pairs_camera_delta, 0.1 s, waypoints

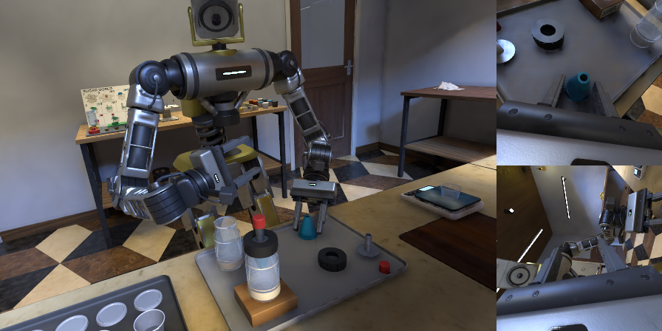R 1 -21 665, 71 -43 55, 34 90 26, 63. L 147 153 763, -24 87 -43, -92 -6 40, 48. Base. Camera 429, -8 -94 -33

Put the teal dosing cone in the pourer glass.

R: position x=+1 y=+0 z=+0 rotation rx=-0.1 ry=+0.1 rz=+0.3 | L: position x=+0 y=+0 z=+0 rotation rx=+0.6 ry=+0.7 rz=+0.0 grip=-12 | base forward=+0 left=+0 turn_left=+0.0
